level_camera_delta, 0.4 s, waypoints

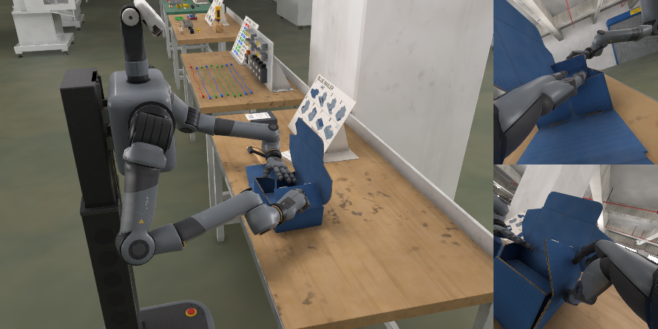R 158 810 1241, 37 72 60, 63 -66 40, 36, tips 16 11 123, 27 84 125, 6 44 72, -13 40 64. L 90 888 1492, -13 78 -61, -39 52 76, 48, tips 71 -87 86, 34 -146 92, 6 -157 97, -22 -148 93. Base. Camera 907, 0 46 89, 100 1 0

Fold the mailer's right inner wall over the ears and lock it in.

R500500507496494498506t500495500i500502500m500500499r500500499 L496512500500500504505t503504502i500500500m500500500r500503504 B500500500
